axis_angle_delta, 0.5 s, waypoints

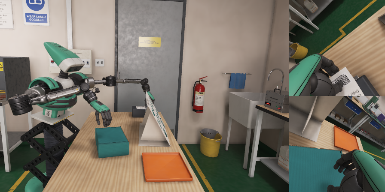R 546 -314 152, 0 0 -100, 100 -8 0, 40, tips 15 19 124, 21 74 125, 4 74 125, -13 74 122, -28 77 109. L 631 401 87, -33 -11 -94, -89 -31 34, 9, tips 16 -38 122, 21 -62 124, 4 -63 125, -13 -60 122, -28 -80 110. Base. Camera 1042 -1368 546, -24 95 -20, 97 25 3

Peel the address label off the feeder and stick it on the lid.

right position: 0.0 0.0 0.0; gripper: 4.0; thumb: 0.0 0.0 0.0; index: 0.0 0.0 0.0; middle: 0.0 0.0 0.0; ring: 0.0 0.1 0.0; little: 0.0 0.0 0.0
left position: 0.0 0.0 0.0; rotation: 0.34 -0.76 0.55 0.1; gripper: 0.0; thumb: 0.1 -0.8 -0.2; index: 0.0 0.6 -0.1; middle: 0.0 0.4 -0.1; ring: 0.0 0.2 0.0; little: 0.0 -0.2 0.0
base: 0.0 0.0 0.0
